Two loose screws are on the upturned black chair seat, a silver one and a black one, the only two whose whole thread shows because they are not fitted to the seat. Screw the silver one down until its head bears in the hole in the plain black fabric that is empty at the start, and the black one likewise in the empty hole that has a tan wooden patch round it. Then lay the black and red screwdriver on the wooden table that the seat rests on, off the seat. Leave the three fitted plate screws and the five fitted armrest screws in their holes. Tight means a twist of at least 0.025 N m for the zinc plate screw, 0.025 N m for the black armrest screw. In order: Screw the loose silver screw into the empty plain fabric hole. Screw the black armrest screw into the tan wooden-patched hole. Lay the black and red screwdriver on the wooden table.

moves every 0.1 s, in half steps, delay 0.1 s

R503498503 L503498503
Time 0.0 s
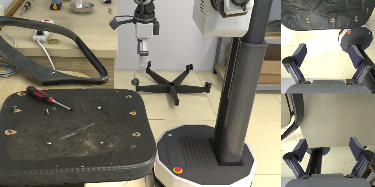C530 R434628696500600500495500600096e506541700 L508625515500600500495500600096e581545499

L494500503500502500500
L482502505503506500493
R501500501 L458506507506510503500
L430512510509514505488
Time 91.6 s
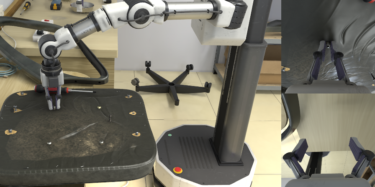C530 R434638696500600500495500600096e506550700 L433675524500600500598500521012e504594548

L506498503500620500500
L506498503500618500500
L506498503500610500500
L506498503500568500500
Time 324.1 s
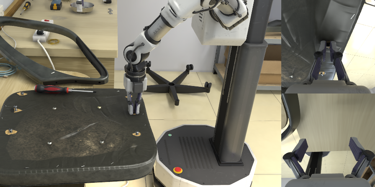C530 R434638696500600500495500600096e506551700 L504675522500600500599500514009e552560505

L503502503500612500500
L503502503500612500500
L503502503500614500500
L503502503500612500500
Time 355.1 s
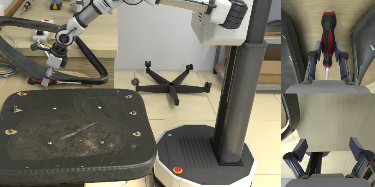C530 R434638696500600500495500600096e506550700 L414683579460592500500500600031e500583580

L504542498
L504518498
L504504498
hold
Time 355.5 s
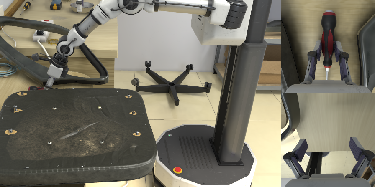C530 R434638696500600500495500600096e506550700 L414691579459591500500500600031e498592580

hold
L503500500
L503502500
L504504498
L504504498
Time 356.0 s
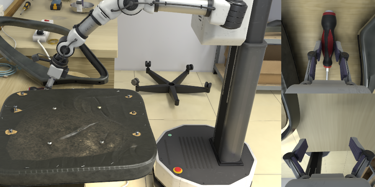C530 R433638696500600500495500600096e506550700 L414692579459591500500500600031e498593580

L503504500
L503502500
L503496500
hold
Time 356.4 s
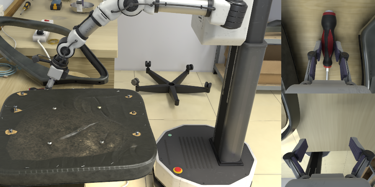C530 R434638696500600500495500600096e506550700 L414693579459591500500500600031e498593580

hold
hold
hold
hold
L503498500500500500515
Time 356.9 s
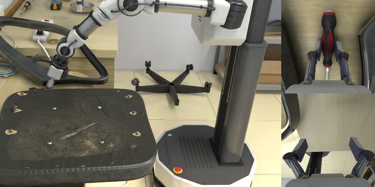C530 R434638696500600500495500600096e506550700 L414692579459591500500500600031e498593580

hold
hold
hold
L503494500
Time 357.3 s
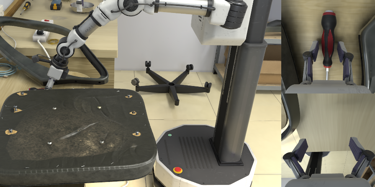C530 R434638696500600500495500600096e506550700 L414693579459591500500500600046e498593580

L503478500
L503454500
L503424500
L504404501
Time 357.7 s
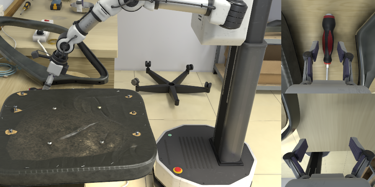C530 R433638696500600500495500600096e506550700 L414686579459591500500500600046e499589580

L504396501
L503398500
L503420500
L503446500
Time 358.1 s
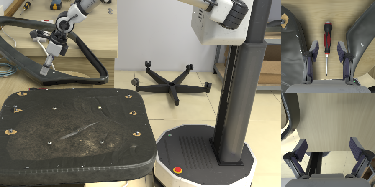C530 R434638696500600500495500600096e506550700 L414665579459591500500500600046e502573580

L501474499
hold
L503498500
hold
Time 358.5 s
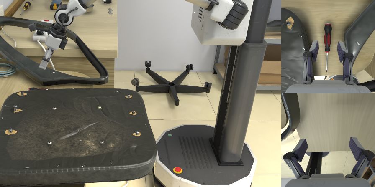C530 R433638696500600500495500600096e506551700 L414660579459591500500500600046e504568580

hold
hold
hold
hold
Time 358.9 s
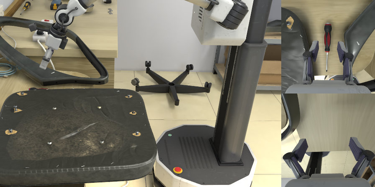C530 R434638696500600500495500600096e506550700 L414660579459591500500500600046e504568581

hold
hold
hold
hold
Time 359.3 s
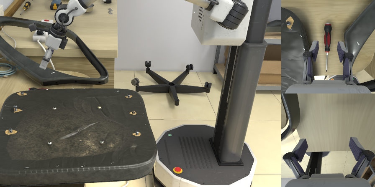C530 R433638696500600500495500600096e506550700 L414660579459591500500500600046e504568581

done
